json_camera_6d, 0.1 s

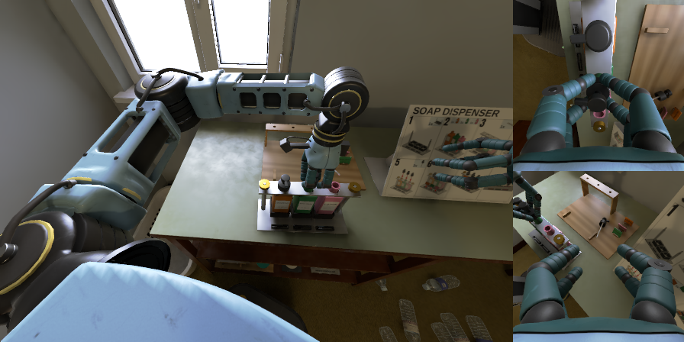R 420 -19 383, -50 -3 87, 77 -49 42, 50, tips 19 -33 131, 19 33 131, -19 33 131, -19 -33 131. L 142 23 447, 1 66 75, 6 -75 66, 4, tips 19 9 130, 19 -12 130, -19 -13 131, -19 11 130. Base. Camera 534, 0 -64 -77
{"right": {"position": [0.420, -0.019, 0.383], "rotation": [-0.406, -0.874, -0.268, 0.767, -0.485, 0.420], "gripper": 0.050, "thumb": [0.019, -0.033, 0.131], "index": [0.019, 0.033, 0.131], "middle": [-0.019, 0.033, 0.131], "ring": [-0.019, -0.033, 0.131]}, "left": {"position": [0.142, 0.023, 0.447], "rotation": [-0.998, -0.034, 0.046, 0.057, -0.748, 0.661], "gripper": 0.004, "thumb": [0.019, 0.009, 0.130], "index": [0.019, -0.012, 0.130], "middle": [-0.019, -0.013, 0.131], "ring": [-0.019, 0.011, 0.130]}, "base": [0.000, 0.000, 0.000]}

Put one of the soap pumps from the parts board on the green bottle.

{"right": {"position": [0.420, -0.019, 0.383], "rotation": [-0.407, -0.874, -0.268, 0.767, -0.486, 0.420], "gripper": 0.051, "thumb": [0.019, -0.033, 0.131], "index": [0.019, 0.034, 0.131], "middle": [-0.019, 0.033, 0.131], "ring": [-0.019, -0.033, 0.131]}, "left": {"position": [0.142, 0.023, 0.449], "rotation": [-0.999, -0.015, 0.029, 0.031, -0.749, 0.662], "gripper": 0.000, "thumb": [0.018, 0.002, 0.127], "index": [0.020, 0.003, 0.123], "middle": [-0.018, 0.004, 0.123], "ring": [-0.019, -0.003, 0.124]}, "base": [0.000, 0.000, 0.000]}
